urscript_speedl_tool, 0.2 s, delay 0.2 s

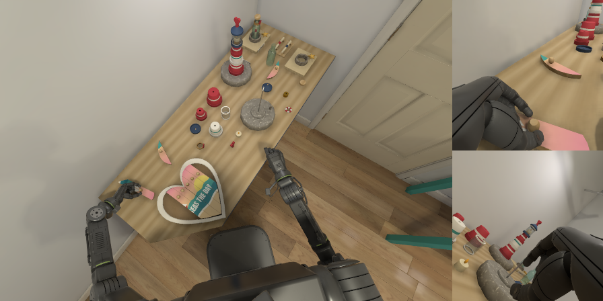R 150 831 292, -16 71 69, -31 -70 65, 16, tips 13 20 104, 13 59 105, 6 37 62, -8 34 55, -18 33 50. L -437 944 155, 63 75 17, 25 1 -97, 11, tips 13 -23 104, 13 -57 105, 5 -37 63, -8 -34 56, -18 -33 50. Base. Camera 1792, -3 94 35, 100 3 0

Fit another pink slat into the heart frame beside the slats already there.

speedl(in_tool([0.000, 0.000, 0.000, 0.00, 0.00, 0.00]), a=5) # right
rq_move(205) # right
set_thumb([0.000, 0.000, 0.000]) # right
set_index([0.000, 0.000, 0.000]) # right
set_middle([0.000, 0.000, 0.000]) # right
set_ring([0.000, 0.000, 0.000]) # right
set_little([0.000, 0.000, 0.000]) # right
speedl(in_tool([0.000, 0.002, 0.000, 0.00, 0.00, 0.00]), a=5) # left
rq_move(239) # left
set_thumb([-0.003, -0.013, 0.000]) # left
set_index([-0.005, 0.007, 0.000]) # left
set_middle([0.000, 0.000, 0.000]) # left
set_ring([0.000, 0.000, 0.000]) # left
set_little([0.000, 0.000, 0.000]) # left
set_base([0.000, 0.000, 0.00])
